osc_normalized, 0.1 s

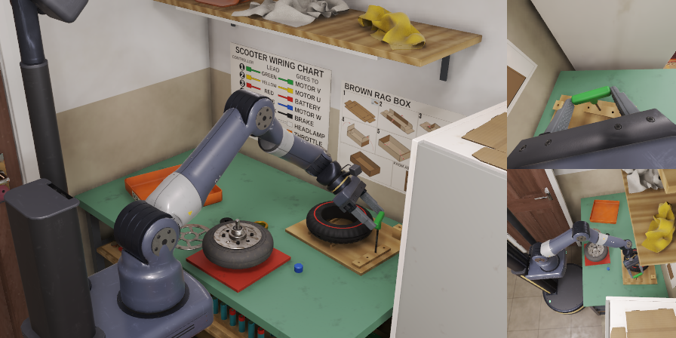R 700 -149 131, 29 -72 -63, -93 -36 -1, 71. Base. Camera -595 -1011 1060, 62 64 -45, 72 -70 -1

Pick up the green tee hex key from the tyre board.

[-0.004, -0.020, -0.008, 0.037, -0.013, 0.000, -0.11, 0.000, 0.000, 0.000]
